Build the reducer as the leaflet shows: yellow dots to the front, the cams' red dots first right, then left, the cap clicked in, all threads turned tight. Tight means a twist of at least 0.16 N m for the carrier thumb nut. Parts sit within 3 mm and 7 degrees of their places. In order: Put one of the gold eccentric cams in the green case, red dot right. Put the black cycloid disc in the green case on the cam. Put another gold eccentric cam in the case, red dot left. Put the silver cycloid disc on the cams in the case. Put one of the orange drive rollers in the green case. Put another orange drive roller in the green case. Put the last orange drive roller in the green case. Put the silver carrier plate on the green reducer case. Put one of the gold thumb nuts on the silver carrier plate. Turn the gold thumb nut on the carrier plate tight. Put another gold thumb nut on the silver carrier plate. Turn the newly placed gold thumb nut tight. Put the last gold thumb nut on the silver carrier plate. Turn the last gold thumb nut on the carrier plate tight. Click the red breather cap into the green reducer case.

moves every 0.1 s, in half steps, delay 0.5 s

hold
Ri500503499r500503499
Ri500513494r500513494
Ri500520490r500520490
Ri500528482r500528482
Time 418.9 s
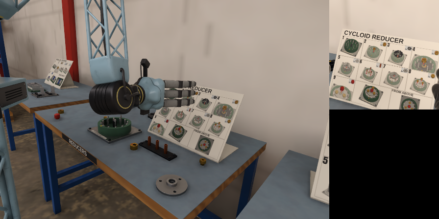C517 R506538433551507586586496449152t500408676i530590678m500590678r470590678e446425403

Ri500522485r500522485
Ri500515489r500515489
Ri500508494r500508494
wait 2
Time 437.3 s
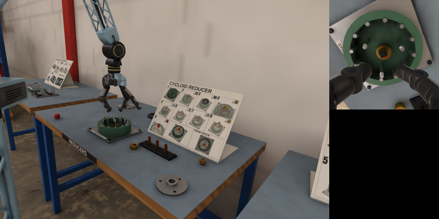C517 R444577497500600501595499530035t500469676i530618662m500528678r470618662e404407456

Rt500447498m500548499
Rt500462495m500538495
Rm500521495
Rt500488496
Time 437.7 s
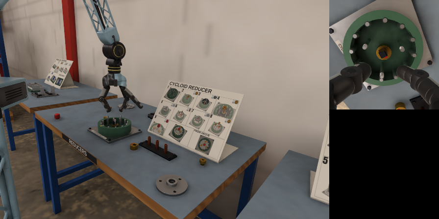C517 R444577497500600501595500530042t500466677i530624657m500532679r470625657e404408456

hold
R501500503t500498498m500499499
R502502514500502500500t500505499m500495500
R503504529t500509500m500492500
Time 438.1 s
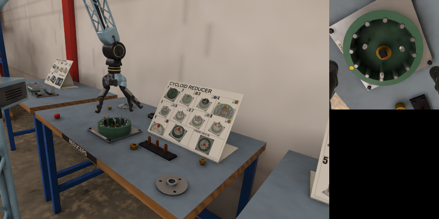C517 R444577497500600501595500530147t500415679i530624657m500585680r470625657e404408456

R508506547500504500500t500510499m500490500
R511508557500506500500t500510500m500490500
R515512568500506500500t500509500m500490500
R518514574500506500500t500508500m500489500
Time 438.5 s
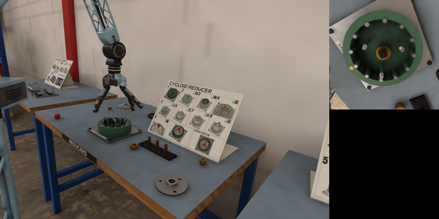C517 R444577497500600501595500530152t500408676i530624657m500589678r470625657e404408457

R522514576500506500500t500506500m500489500e513536540
R527514574501506498500t500506500m500489500
R531514572501506498500t500506500m500489500
R531514572501506498500t500507499m500489499
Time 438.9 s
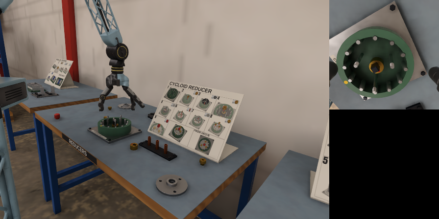C517 R445579508500600501596500527133t500420676i530624657m500577678r470624657e404411462

R537516568501506498500t500508499m500489500
R543516566500508500500t500508499m500489500
R545514566502508501500t500509500m500488497
R547514562503506499500t500509500m500488491
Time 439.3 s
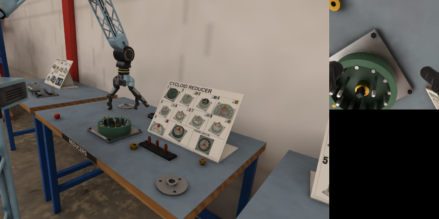C517 R451582524500600500598500522113t500428677i530624657m500564678r470624657e407419471

R552516558501506498500t500510500m500488487
R554516557501506498500t500510500m500490485
R558516554501506498500t500509500m500496493
R561516549501506498500t500509496m500497495
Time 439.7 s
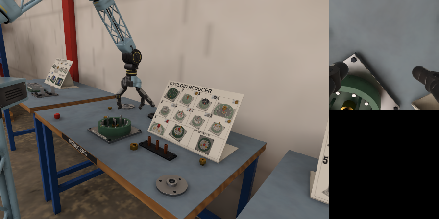C517 R459585539499600499599501517092t500436676i530624657m500551678r470624657e409428480

R562516545501506498500t500510490
R563518543503506499500t500511486
R562516538503506499500t500511485
R557516533501506498500t500507496i500499501m500497498r500499501
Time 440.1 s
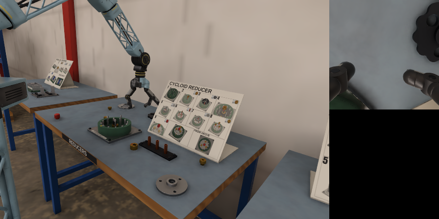C517 R470589552500600500599500512066t500446676i530624657m500535663r470624657e414440487

R549514527501504498500t500498502i500500499m500500499r500500499
R539514520501504498500t500498500
R529512510t500501497i500501499m500500501r500501499
R515514505t500502499i500499502m500495499r500499502
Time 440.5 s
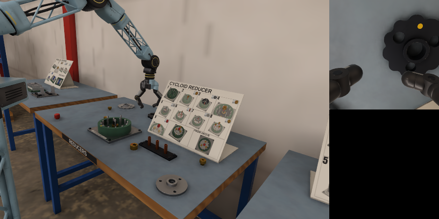C517 R484592562500600500600500507051t500459666i530624657m500534661r470624657e420453493

R505510503t500499500i500501500m500500501r500501500
Rt500501498m500501500
hold
hold
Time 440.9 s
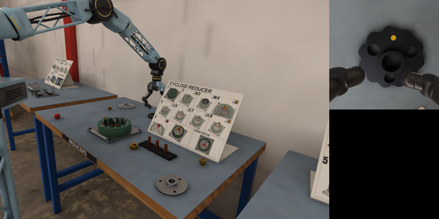C517 R494595567500600500600500504048t500462662i530624657m500533659r470624657e425466495

hold
hold
hold
hold
